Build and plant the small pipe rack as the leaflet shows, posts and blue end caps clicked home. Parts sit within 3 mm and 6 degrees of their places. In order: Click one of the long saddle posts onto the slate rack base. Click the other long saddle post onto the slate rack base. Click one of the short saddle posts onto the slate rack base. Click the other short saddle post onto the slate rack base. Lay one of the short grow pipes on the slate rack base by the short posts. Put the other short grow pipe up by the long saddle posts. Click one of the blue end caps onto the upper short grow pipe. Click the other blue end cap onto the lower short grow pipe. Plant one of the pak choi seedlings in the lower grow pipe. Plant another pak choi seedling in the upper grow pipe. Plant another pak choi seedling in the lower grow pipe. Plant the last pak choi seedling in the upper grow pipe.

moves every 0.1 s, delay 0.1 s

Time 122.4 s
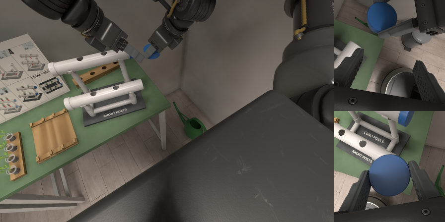C559 R488585363446579529547500588056e581530362 L478573345545583532567492426075e401523282 E467559

E572500
E599500
E609500
E596500
E566500
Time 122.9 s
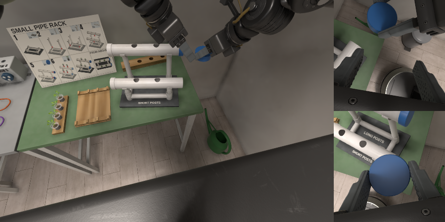C559 R539585359462579547578500563056e625530322 L523573346554583512533492406075e427523318 E490559

hold
hold
hold
hold
hold
hold
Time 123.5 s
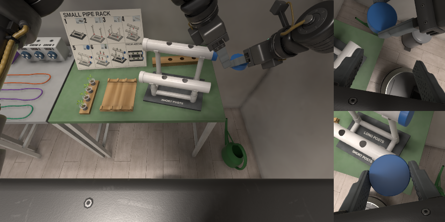C559 R560585351471579553588500548056e639530299 L542573341555583503516492402075e443523329 E500559

R500503500498502502500 L495507503503502499500
R500507501497504505500 L489515508505504499500
R500512502495507509500 L481527514509506498500
R500515503493510512500 L476535518512508497500
R501518504492511514500 L473540521514509496500
R500518504492511515500 L472541522514509496500
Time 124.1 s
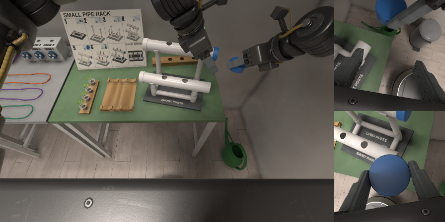C559 R560589351467579551591513540056e641535298 L535582346558581508508504400075e434530331 E500559

R501518503492511515500 L472542521514510496500
R501517502492511515500 L472542521515510496500
R501518503491511514500 L471541521515510496500
R501518503491511514500 L472541521515509496500
R501518504492512514500 L473539520514509496500
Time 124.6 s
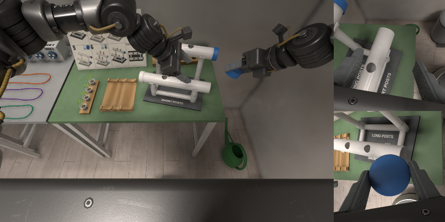C559 R560598353456577547590540518056e645545294 L521603356565574517493528404075e416548331 E500559

R501517504492512515500 L474537519513509496500
R501517503492512515500 L479529515511507497500
R502517503492511515500 L486521510508505498500
R501518503492511515500 L494510505
R502517504491511515500 L498503502
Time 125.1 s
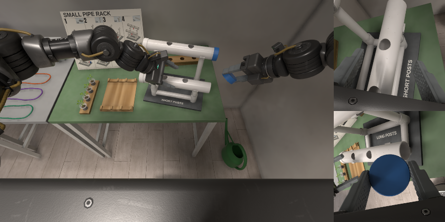C559 R561607355447572545578562493056e649553288 L510619364571567522483547414075e404562326 E500559

R502517504491512514500 L500500500
R502517504492512514500
R500517504492511514500e503510493
R501517504492511515500
R501516505492511515500
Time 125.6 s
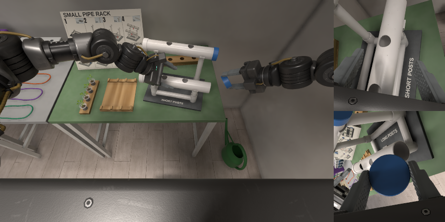C559 R562616357439564546557576469056e651560285 L509620365571566522482548414075e403563326 E500559

R502517504492512514500
R501517505491512514500
R501517505491511514500
R499517505492511515500
R499517505492511515500
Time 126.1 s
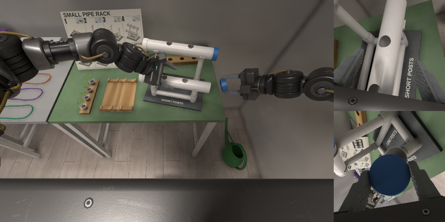C559 R562624360433556550529581449056e651567282 L509620365571566522482548414075e403563326 E500559

R498517505492512515500
R497517506492511514500
R494517506492511513500
R491515506493510512500
R488510506495508509500
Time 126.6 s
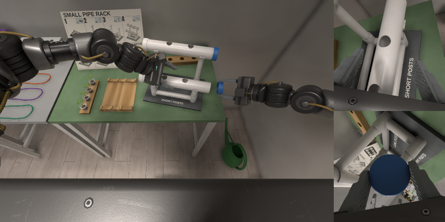C559 R561633363431546555498576435056e649576282 L509620365571566522482548414075e403563326 E500559

R486506505497505506500
R490502504
R495501501499501501500
R500500500
hold
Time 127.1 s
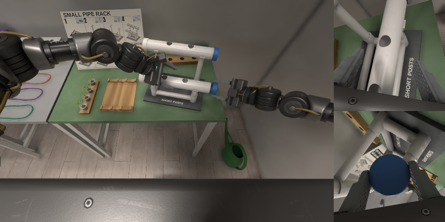C559 R556636365431543559486571431056e646581284 L510620365571566522482548414075e403563326 E500559

hold
hold
L501507503501500499500
L503514507502500499500
L505522511502500499500
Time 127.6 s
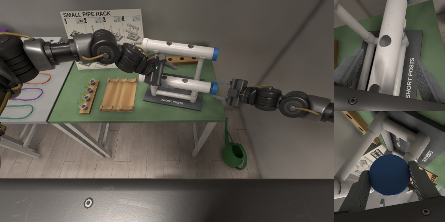C559 R556636365431543559486571431056e646581284 L510622366572566523483549414075e403564326 E500559

L507524514
L507526513
L506522512
L504517509
L503512507
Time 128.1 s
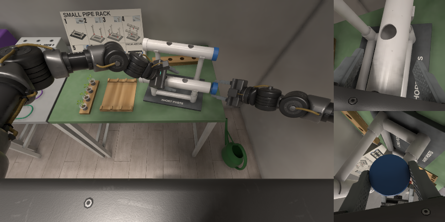C559 R556636365431543559486571431056e646581284 L513633372572565524483550415075e409571326 E500559

L502507503
hold
hold
L500499499500500500460
L499499500500500500460
L500499500500500500460
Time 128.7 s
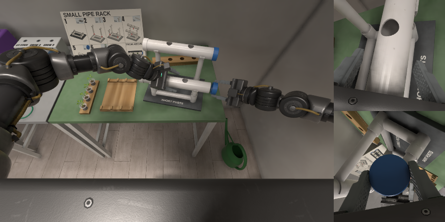C559 R556636365431543559486571431056e646581284 L514636373572565524483550415075e411573326 E500559

L500500500501500500460
L500500500501500500460
L500500500500500500490
L500499500500500500490
L500499500500500500490
hold
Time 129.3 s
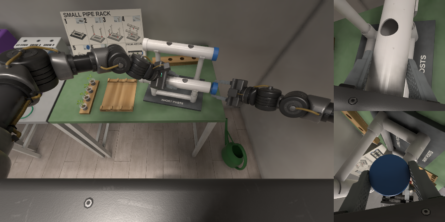C559 R556636365431543559486571431056e646581284 L513636373572565524483551416049e411573326 E500559

hold
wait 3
R495500500501499500500
R490499501502499499500
R487499502
R488500502
